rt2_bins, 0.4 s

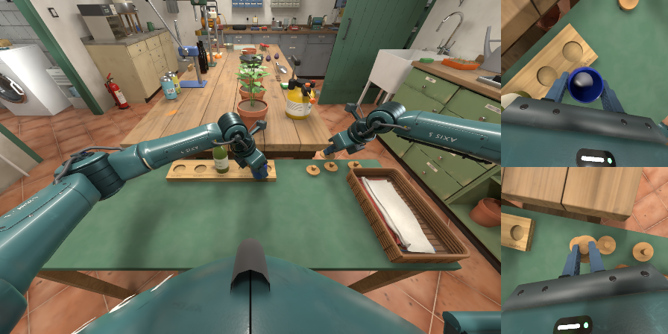R 577 -285 915, 46 20 -87, 41 -91 1, 17. L 514 -29 887, 24 -35 -91, -82 -57 1, 57. Base. Head 0 45. Camera 111 0 1297, 71 0 -71, 0 -100 0

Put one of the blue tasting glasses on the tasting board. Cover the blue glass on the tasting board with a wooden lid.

0 126 147 129 127 128 141 223 157 110 118 127 127 128 130 128 128 128 128 128
